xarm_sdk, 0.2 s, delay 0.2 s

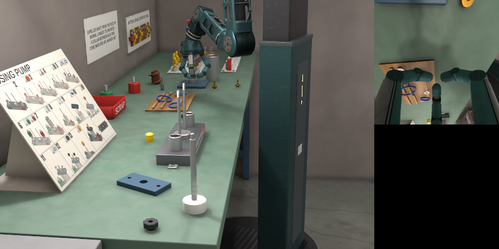R 271 -91 69, -17 17 -97, -96 19 20, 18, tips 0 -17 136, 15 9 136, -15 9 136. Base. Camera -621 1630 477, 46 -84 -29, -88 -47 -3
arm.set_servo_cartesian([270.9, -91.4, 68.8, 168.6, 7.5, -102.5])
arm.set_gripper_position(104)
arm.move_thumb(0.0, -17.4, 136.3)
arm.move_index(15.0, 8.7, 136.1)
arm.move_middle(-15.1, 8.7, 136.1)
base.move(0.0, 0.0, 0.0)

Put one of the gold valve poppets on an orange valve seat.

arm.set_servo_cartesian([240.1, -147.4, 65.0, 172.1, 4.3, -121.7])
arm.move_thumb(0.0, -17.3, 135.7)
arm.move_index(15.0, 9.1, 136.2)
arm.move_middle(-15.1, 9.2, 136.3)
base.move(-0.1, 0.0, 0.0)
